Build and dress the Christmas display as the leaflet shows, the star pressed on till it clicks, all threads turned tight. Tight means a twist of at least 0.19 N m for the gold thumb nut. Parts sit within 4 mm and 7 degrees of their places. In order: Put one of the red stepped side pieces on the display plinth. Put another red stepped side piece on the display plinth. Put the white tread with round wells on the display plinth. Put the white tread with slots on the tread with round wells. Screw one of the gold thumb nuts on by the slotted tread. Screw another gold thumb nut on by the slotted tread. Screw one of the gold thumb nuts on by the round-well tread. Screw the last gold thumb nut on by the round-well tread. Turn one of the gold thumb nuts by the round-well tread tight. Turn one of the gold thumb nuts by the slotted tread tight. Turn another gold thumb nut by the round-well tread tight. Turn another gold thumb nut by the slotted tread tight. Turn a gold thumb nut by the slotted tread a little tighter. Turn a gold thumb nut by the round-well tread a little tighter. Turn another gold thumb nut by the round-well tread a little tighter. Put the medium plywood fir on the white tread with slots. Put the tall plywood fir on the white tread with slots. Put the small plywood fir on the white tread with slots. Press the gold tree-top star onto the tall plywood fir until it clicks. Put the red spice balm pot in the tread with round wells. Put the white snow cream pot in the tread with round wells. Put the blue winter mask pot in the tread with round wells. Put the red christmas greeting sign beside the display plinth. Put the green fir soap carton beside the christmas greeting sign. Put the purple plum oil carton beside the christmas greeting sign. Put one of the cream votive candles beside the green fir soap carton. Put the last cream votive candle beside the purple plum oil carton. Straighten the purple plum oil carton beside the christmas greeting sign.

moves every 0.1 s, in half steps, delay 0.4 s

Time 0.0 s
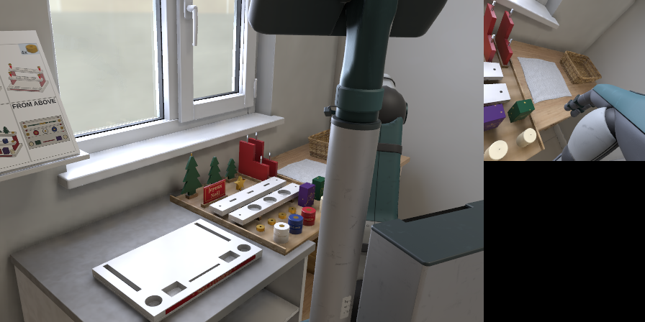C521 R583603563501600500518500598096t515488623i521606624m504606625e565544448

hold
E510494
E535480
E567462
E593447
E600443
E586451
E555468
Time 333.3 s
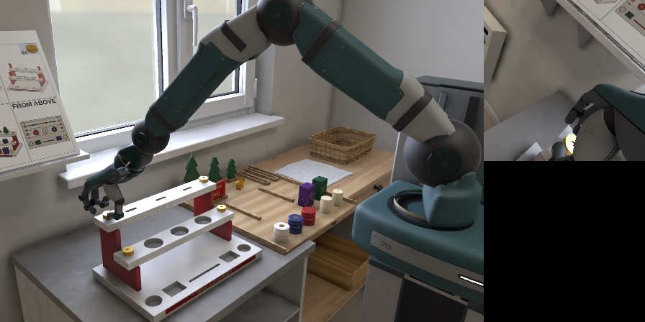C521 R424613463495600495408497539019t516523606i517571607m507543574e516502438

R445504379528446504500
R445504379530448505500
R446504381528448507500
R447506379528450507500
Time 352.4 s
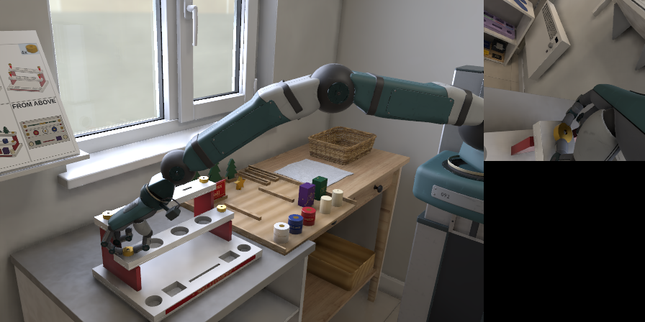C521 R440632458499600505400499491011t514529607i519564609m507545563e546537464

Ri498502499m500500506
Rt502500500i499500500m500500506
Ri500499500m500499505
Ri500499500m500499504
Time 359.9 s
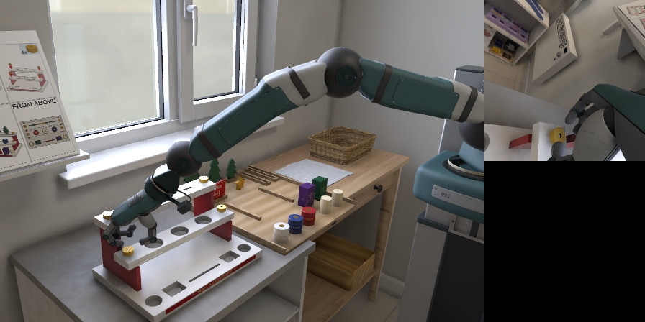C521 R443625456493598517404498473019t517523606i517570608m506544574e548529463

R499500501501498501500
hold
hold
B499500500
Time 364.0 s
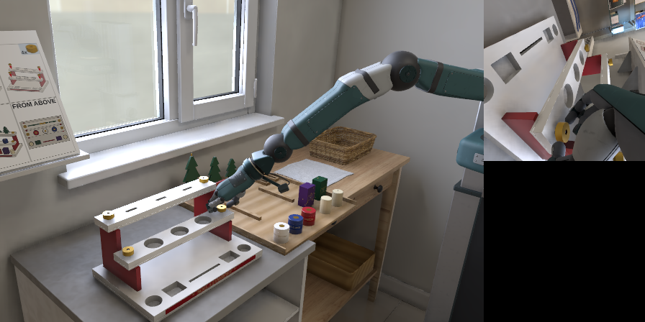C521 R489632515467585541421500438019t517523606i517570608m506544574e599534518

hold
Ri500495500
Rt500502500i500501500
Ri500501500
Rt500502500
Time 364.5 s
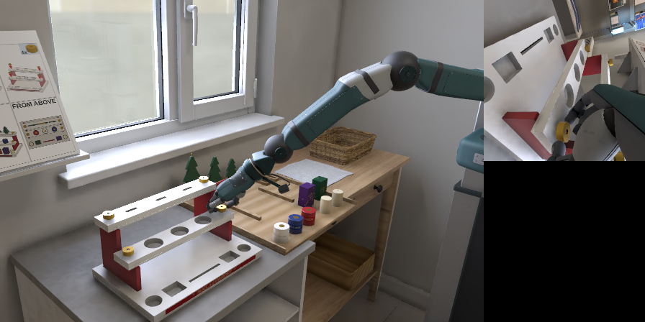C521 R489632515467585541421500438016t517526606i517568608m506544574e599534518

Rt500503500
Rt500501500
Rt500500499i500497499
Rt500501499i501496499m500500497
Rt500501499i500497499
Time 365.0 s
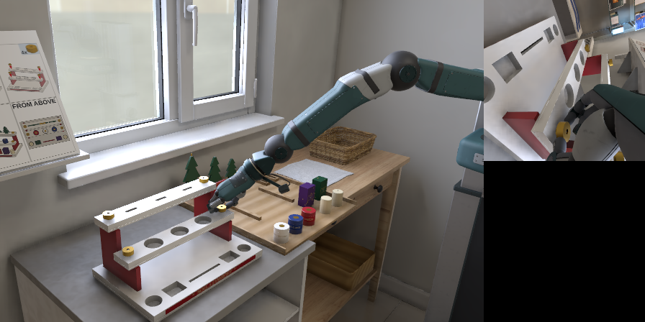C521 R489632515467585541421500438012t518529606i517568608m506544574e599534518

Rt500502499i500497499m500500497
Rm500500497
Rm500500497
Rm500500497
Rt500503499i501496498m500500497
Rt500507498i501492497
Rt501511496i502489495m500500498
R500498500490512493500i502489495m500501498
R499500501478524485500t501512495i502488495m500501497
R499500501474528483500
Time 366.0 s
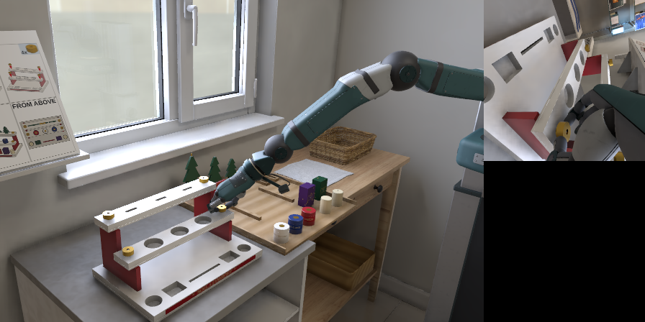C521 R489632515467585541421500438010t518530606i517566607m507544567e599534518

R500500500476528486500t502509496i502492497m500500498
R500500500476528489500i501492497
R500500500476530489500t503510496i501491497
R500500500476530492500t503509496i501492497
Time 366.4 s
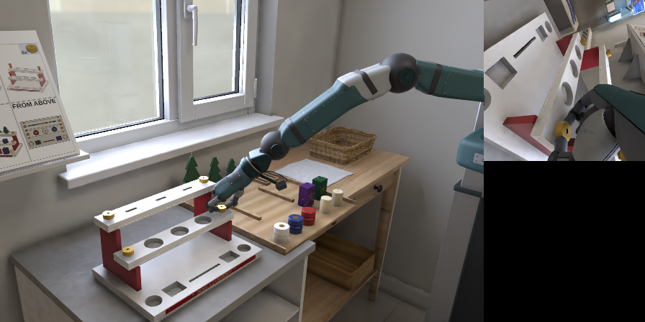C521 R489632515478591535415500448010t517531606i518565607m507545564e598535518

R501500501479528495500t503511495i502490496
R501502501479528495500t503513494i502488495
R503502500480526496500t504515492i502486493
R501502499487516498500t504517491i502485493
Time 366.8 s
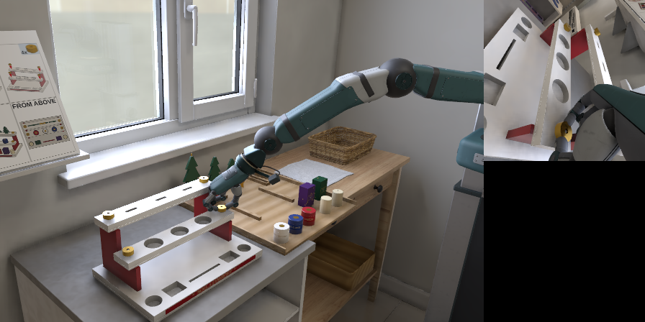C521 R490633515493597521405500468010t516531606i518565607m507545562e598539519

Rt505519489i504483491
Rt505520489i503482491
R501502499500500500500
Rt504516492i501485492
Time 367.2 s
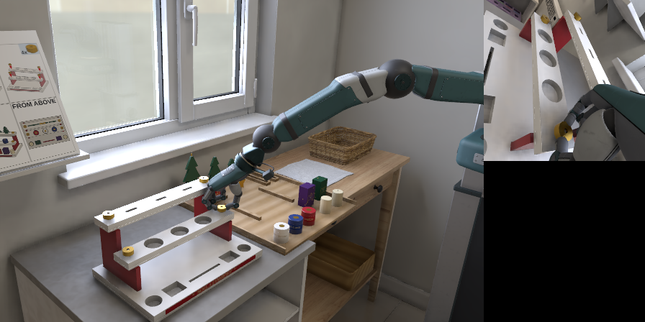C521 R490633515498600508401499487009t515531606i518565607m507545562e597539520

Rt501506498i502493498
Rt500499500i502500500
Rt499497500i501503500
Rt499494500i501505500
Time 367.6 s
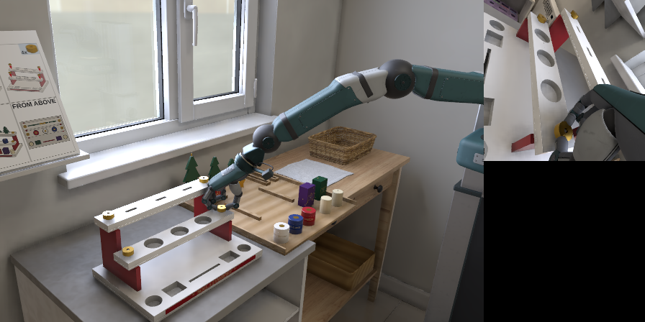C521 R490633514499600507401499489009t516531606i517565608m507545562e597539520

hold
Ri501502500m500500501
Rt501498500i499501500m500499505
Rt501498500i498500500m500498507
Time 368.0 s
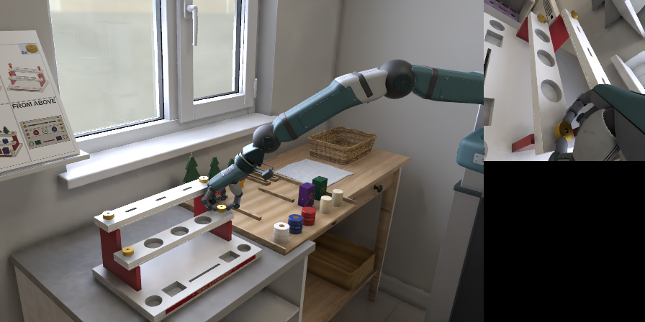C521 R490633514499600507401500489012t516529606i520567608m507545562e597540520

Rm500498508
Ri498500500m500500506
Rm500501504
Ri499500500m500501503
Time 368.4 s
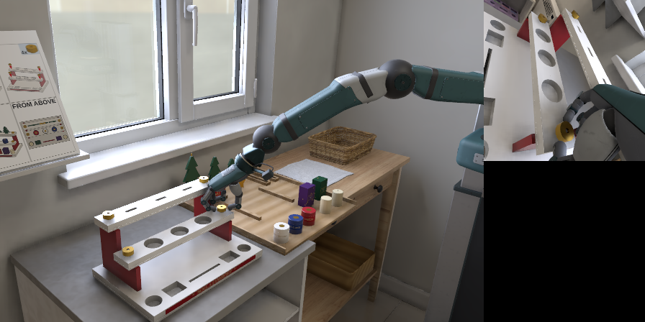C521 R490633514499600507401500488018t516525606i520570608m507544565e597540520

R500500500504496502500
R500498500519476509500
R500498497535456517500
R500498497545448521500
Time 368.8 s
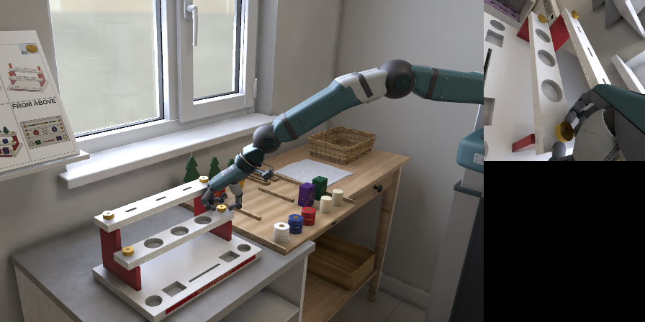C521 R490633514499600507401500488019t516524606i518570608m507544573e597540520

R499498499547446524500
R499500499549448523500
R500500500547454522500
R500500500529472514500
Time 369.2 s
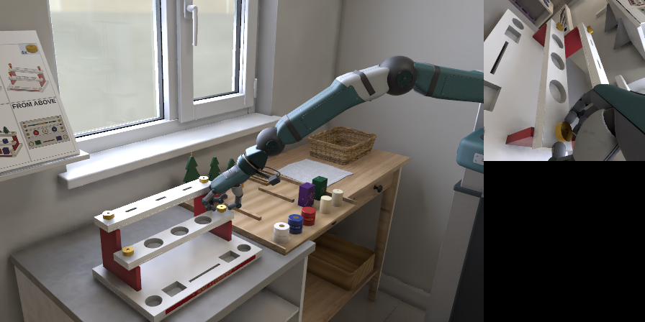C521 R490632515487596523406495466019t516524606i517570608m507544574e598537519

R500500500
hold
R501500501500500500500
hold
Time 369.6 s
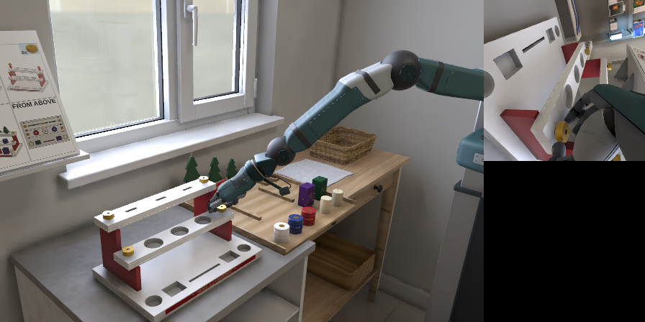C521 R488632515460580544425499434019t516524606i517570608m507544574e599534518

R500500500
R501500499
R504502499t501505500i500495500
hold
Ri500495500
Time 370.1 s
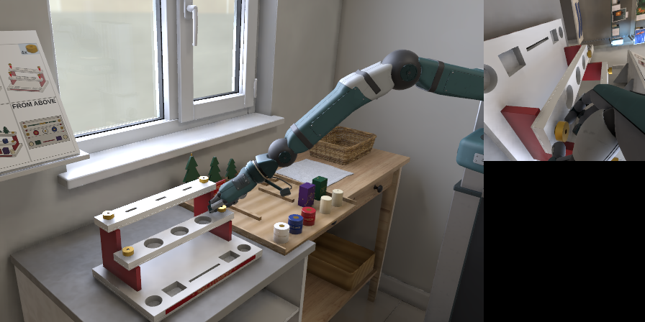C521 R488632515458579545426500432019t516524606i517570608m507544574e599533518

Ri500499500
Rt500501500
Rt500502500i500501500
Rt500503500
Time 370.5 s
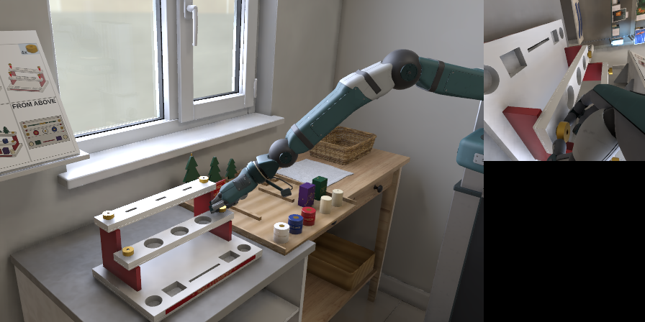C521 R489632515458579545426500432013t517527606i517567608m507544574e599533518

Rt500499499i500498499
Rt501501499i501495498m500500499
Rt500503498i501493497m500500497
Rt500505498i501493497
Rt500505498m500500497
Rm500500497
Rm500500497
Rm500500497
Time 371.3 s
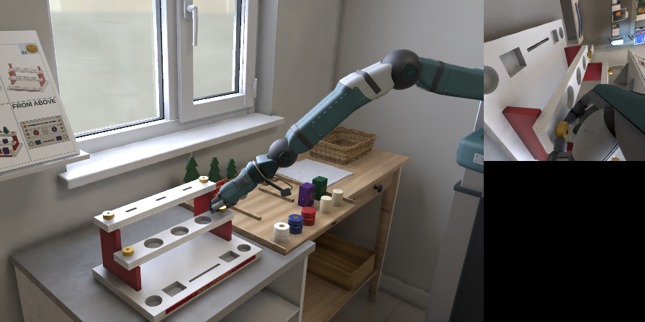C521 R489632515458579545426500432010t517530606i517565607m507544572e599533518

Rt501507498i502491497m500500497
Rt502513494i503486493m500500497
R501498501499502499500t502518491i504481490m500500497
R501500501492508491500t502518491i503481489m500500497
R501498501484516485500t502519491i504480489m500501498
R501500501479520484500m500501498
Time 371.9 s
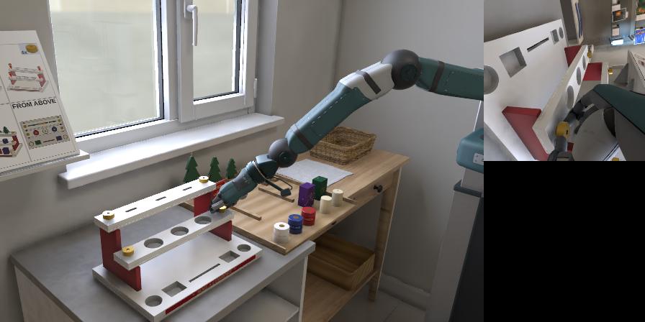C521 R489632515458579545426500432009t517531606i518565608m507544567e599533518

R503502500479522484500t502519489
R501502501481522485500
R503502503482522489500
R503502503483520491500
